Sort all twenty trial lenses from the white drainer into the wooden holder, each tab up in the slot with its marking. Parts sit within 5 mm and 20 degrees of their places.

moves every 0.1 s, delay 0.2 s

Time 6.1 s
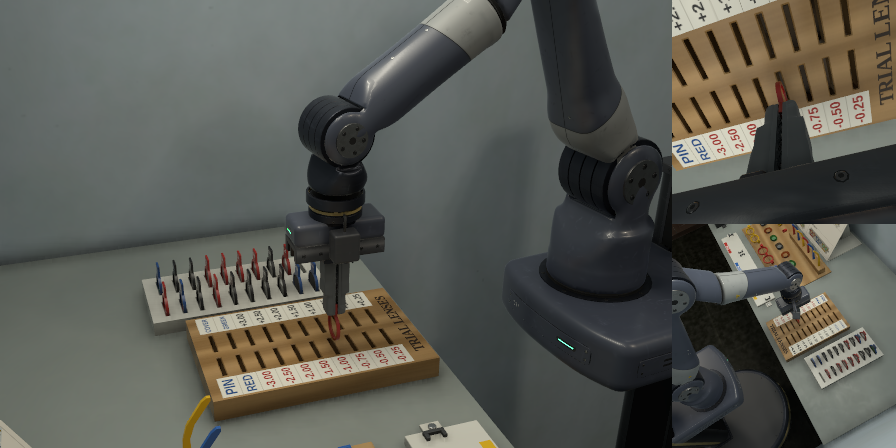C524 R502634476498600500595501533002e563526509

R500510500
R500512501
R501513501
R500511501
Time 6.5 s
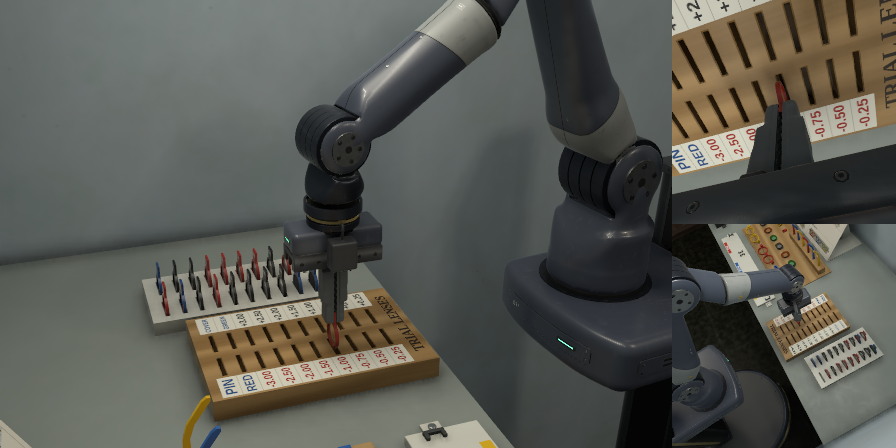C524 R502638476499600499595501533002e561528508

R500507501
hold
R501499500
hold
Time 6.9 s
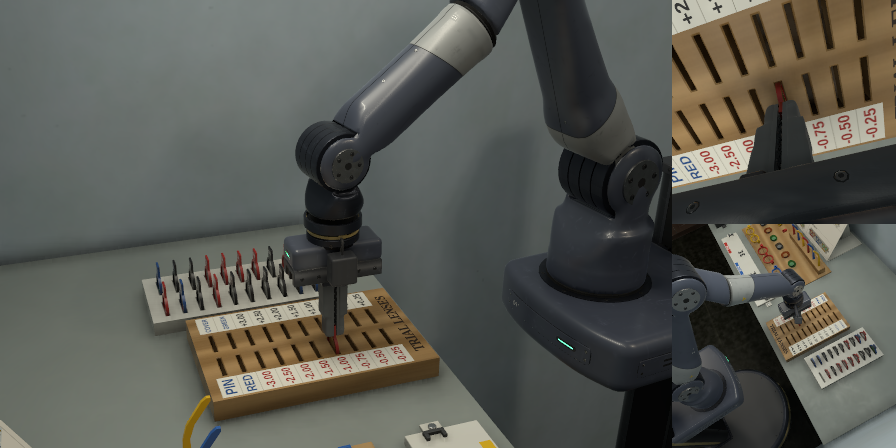C524 R502642476499600499595501533002e559529507

R500499501500500501511
R500499501
hold
hold
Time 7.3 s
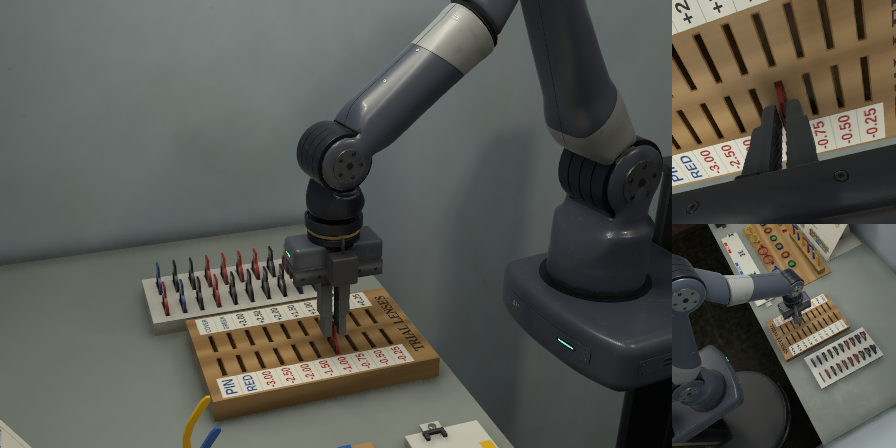C524 R502642476498600499595502533013e559529507

R501498501
R501490501
R499482503
R495483514
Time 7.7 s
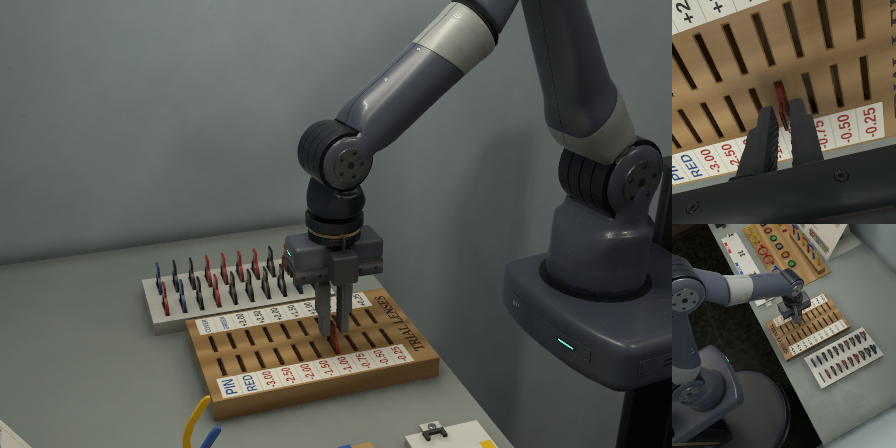C524 R502640476499600499595502533013e560528508

R492489528
R488495541
R485499550
R484501554
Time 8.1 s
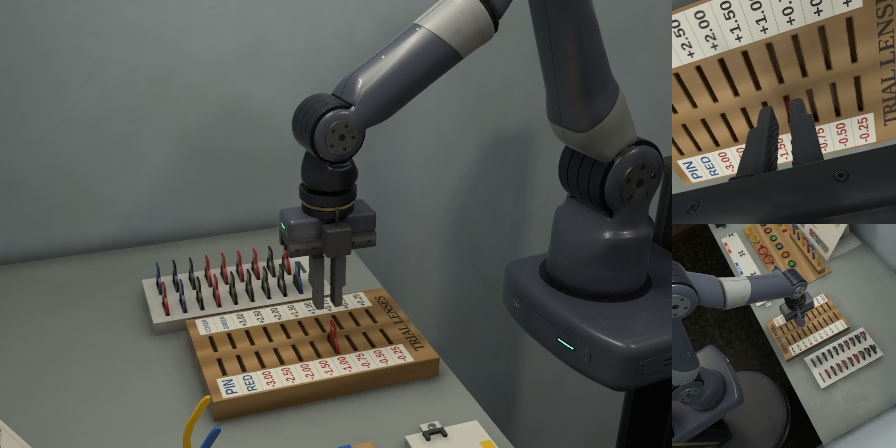C524 R498635487499600499595502533013e562526514

R484501555
R484501554
R484501553
R483501554
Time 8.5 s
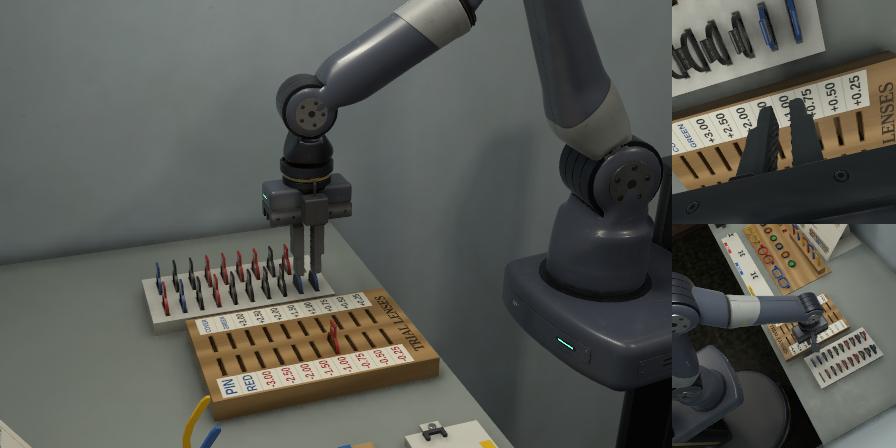C524 R491635511499600499595502533013e558526523

R484502551
R488505539
R493507524
R497505510
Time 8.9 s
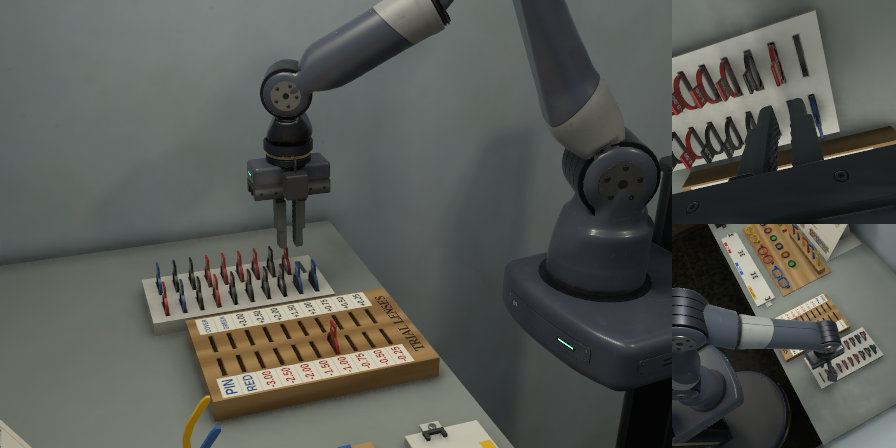C524 R484637532499600499595501533013e554529531

hold
hold
hold
R501507500
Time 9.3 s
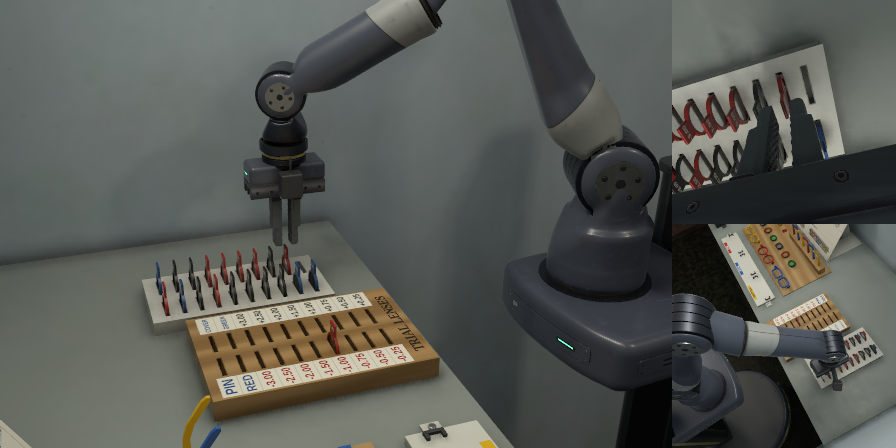C524 R483638534499600500595501533013e552530532

R501514500501501500500
R501512500
R501506499500500500500
R501502500
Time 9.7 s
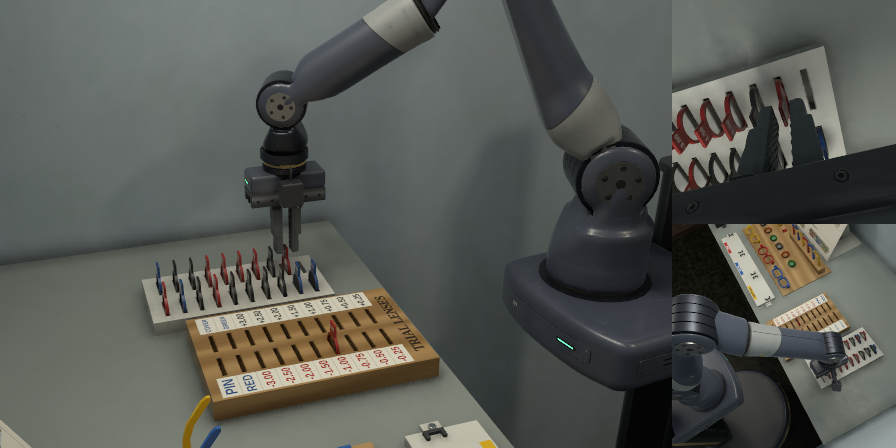C524 R483642534499600501595501532013e550531531

hold
hold
R501499500500500500487
hold
hold
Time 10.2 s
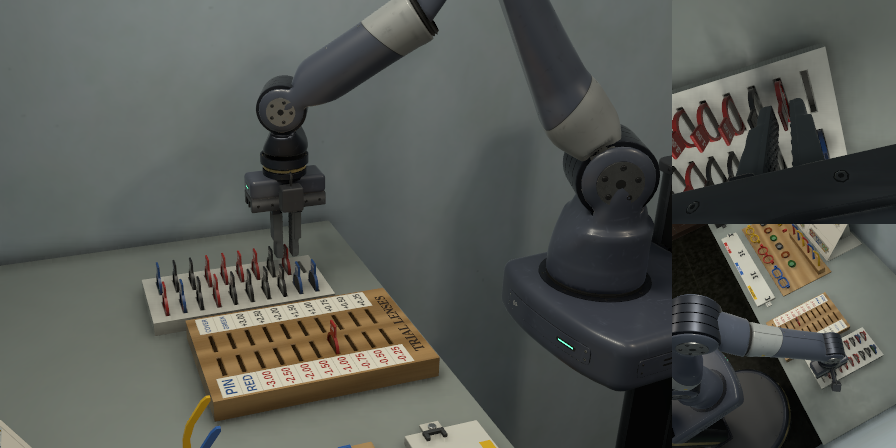C524 R484643534499600500595501532013e550531532

R500500500
R500494500
R500484500
R501473500
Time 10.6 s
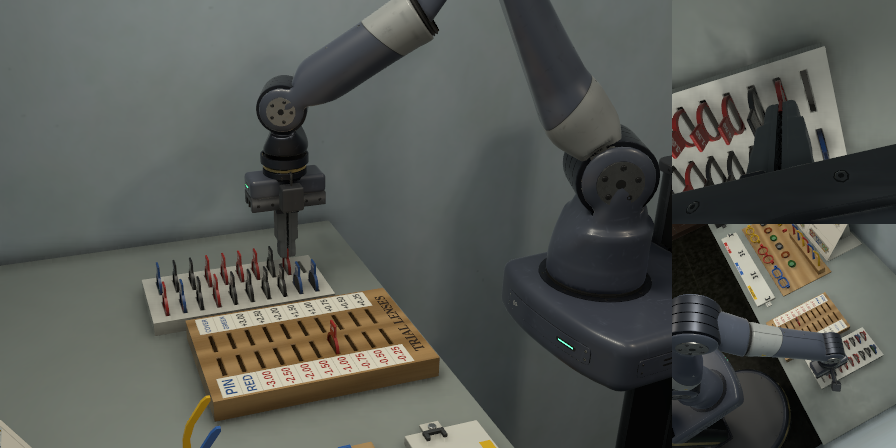C524 R484643534499600500595501532002e550531531

R502466499
R507467491
R515473478
R523483467
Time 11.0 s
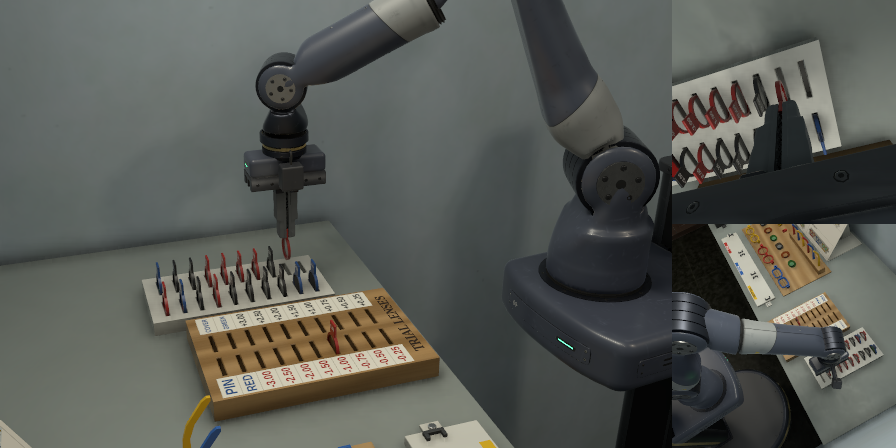C524 R484631533499600500595501532002e558526531

R527492461
R528498460
R529500459
R529500459
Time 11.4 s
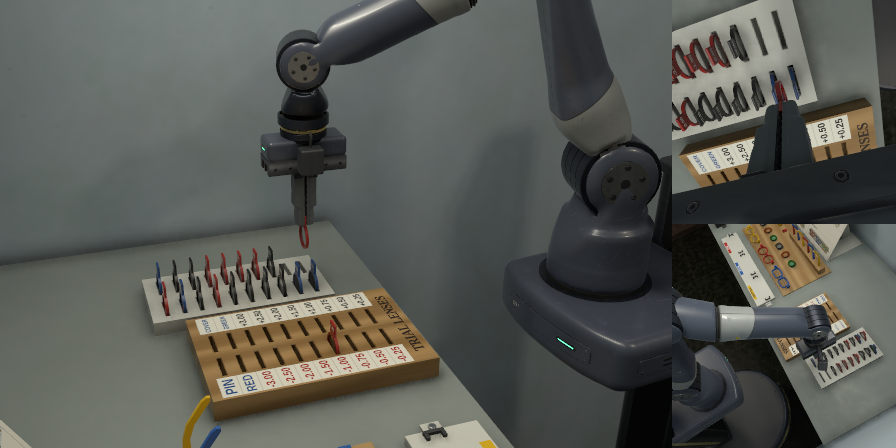C524 R494625518499600501595501532002e568522525

R528500459
R529500459
R529499459
R527502461
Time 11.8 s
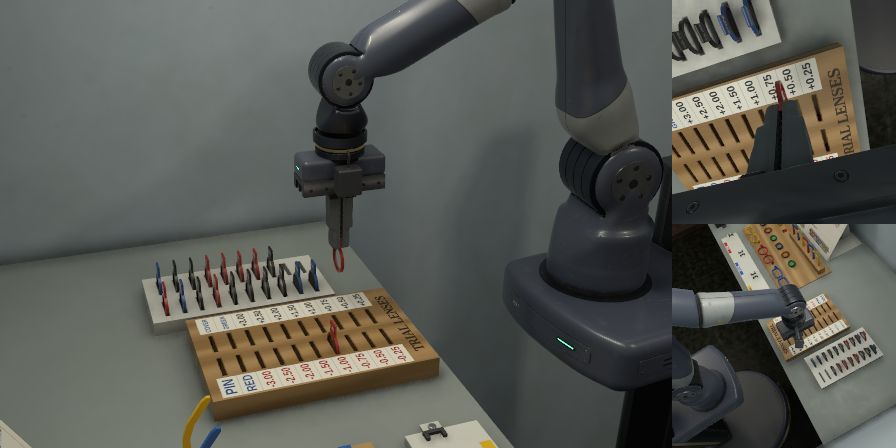C524 R506625500498600501595501532002e575520521

R524508466
R517517476
R509527487
R503525495
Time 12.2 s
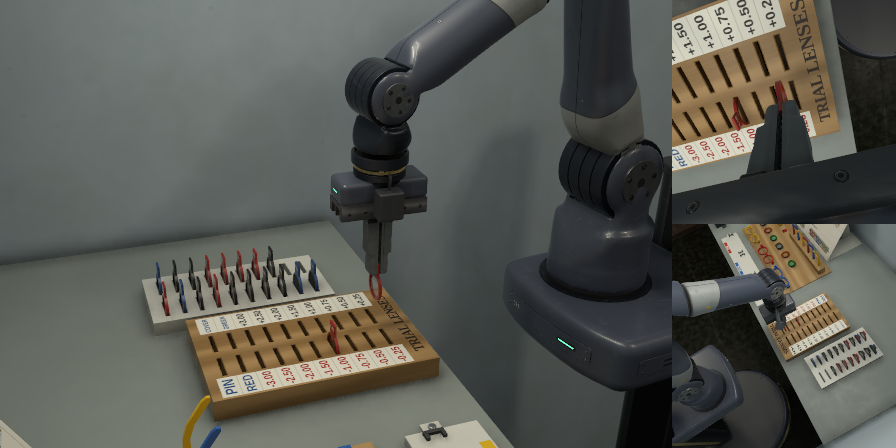C524 R518627484499600500595501532002e578520517

R501512500
hold
R500499501
hold
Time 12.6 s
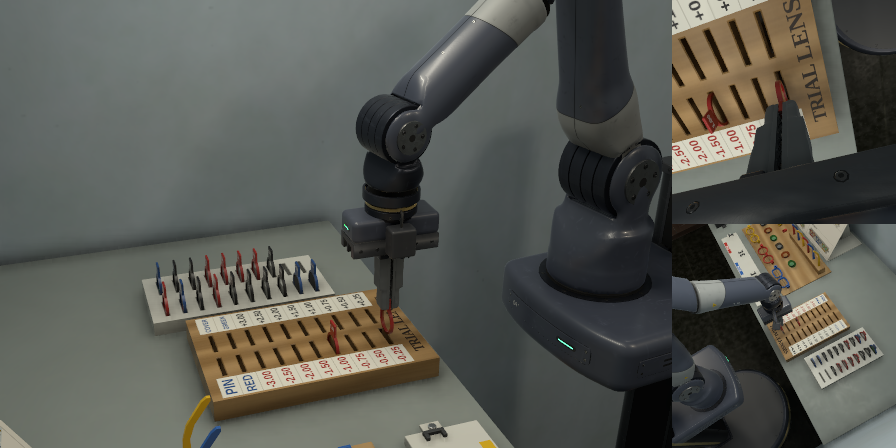C524 R519635482499600500595501532002e574521514

hold
hold
R500500501
hold
R500500501
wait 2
R500507501
R500514500499500500500
R500515500
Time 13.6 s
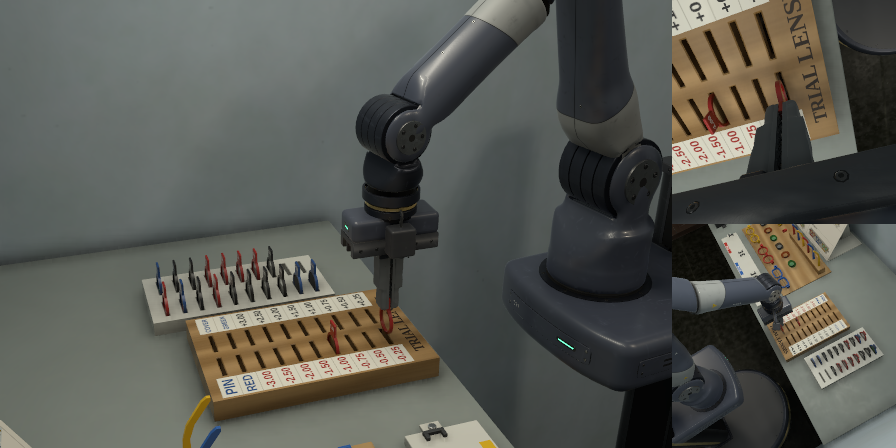C524 R519636482499600500595501532002e573521514

R500512501
R500506501
hold
hold
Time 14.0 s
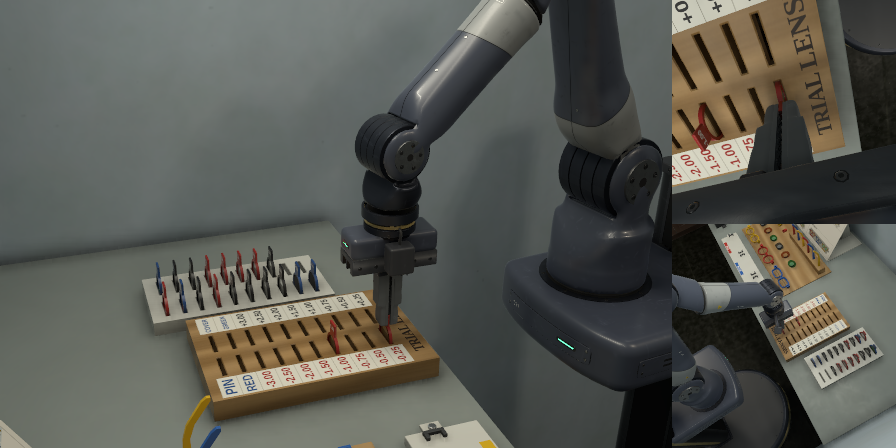C524 R519642482499600499595501532002e570523512

R501500500500500500511
hold
R500500501
hold
R500494501
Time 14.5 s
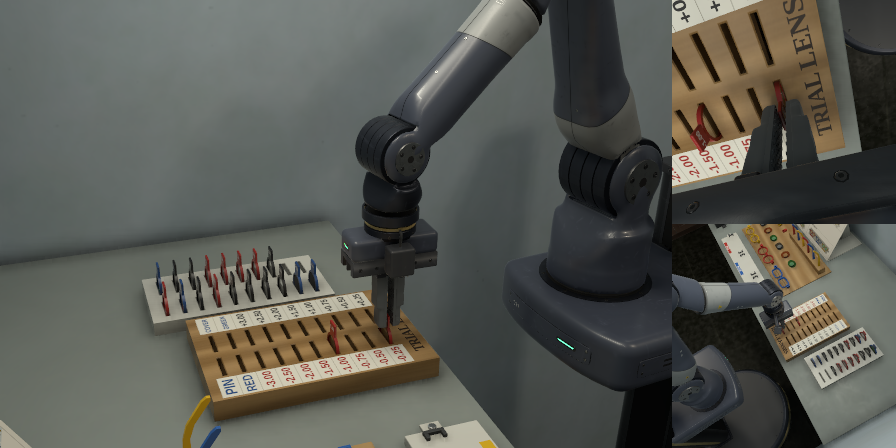C524 R519642482499600499595501532013e570523512

R500485500
R495481506
R487486517
R479492528
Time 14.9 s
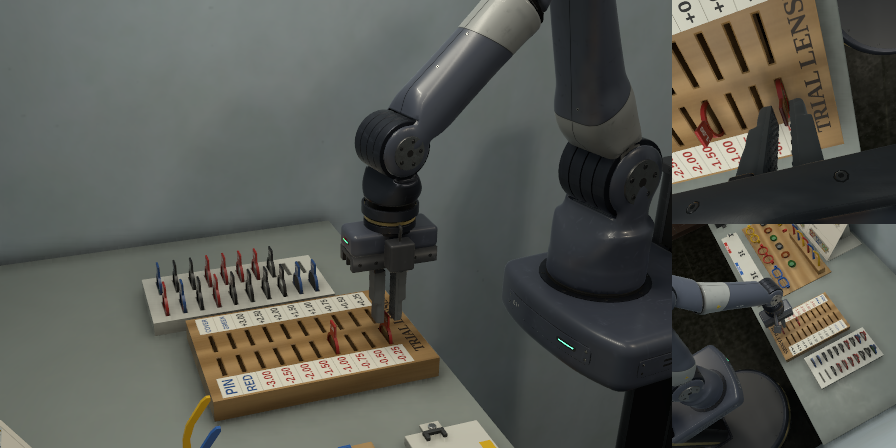C524 R518637483499600499595501532013e573521514

R473497534
R470500538
R469501538
R470501538
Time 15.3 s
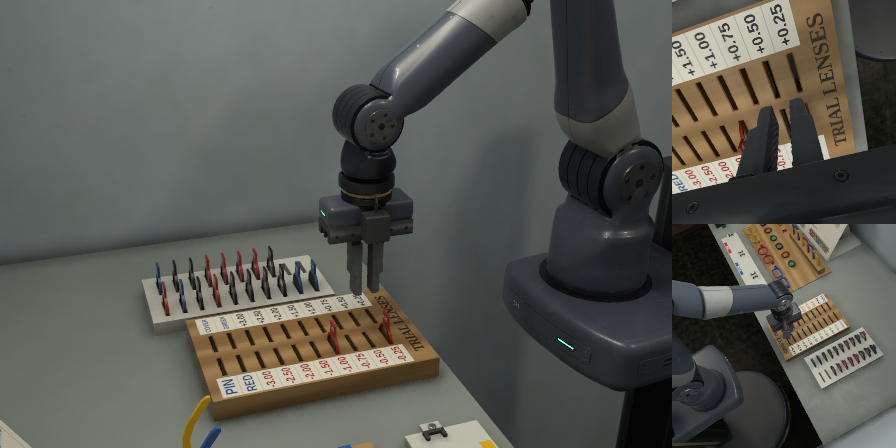C524 R507635497499600499595501532013e568522519

R470501538
R470501538
R470501537
R470501538
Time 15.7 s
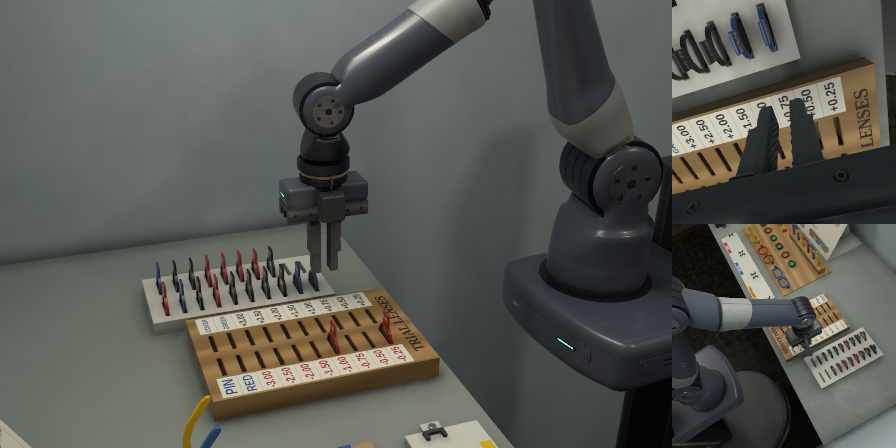C524 R495635511499600499595501532013e560525524

R470501538
R474503533
R482506522
R491506512
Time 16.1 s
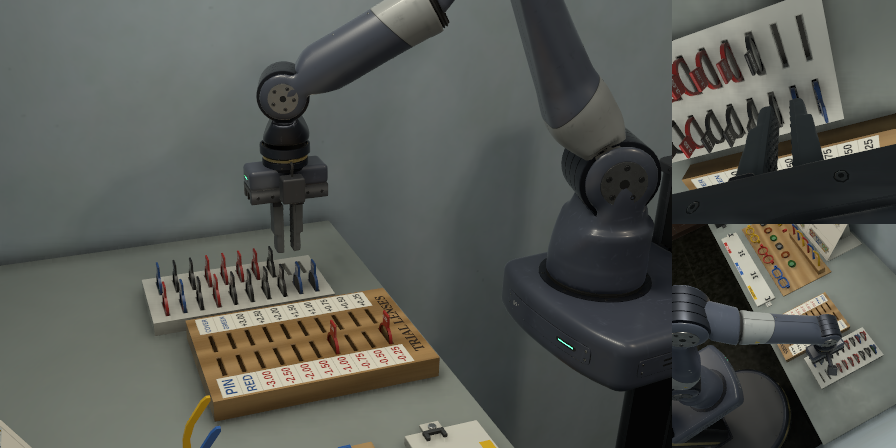C524 R482636528499600499595501532013e551531530

R497503505
hold
hold
hold
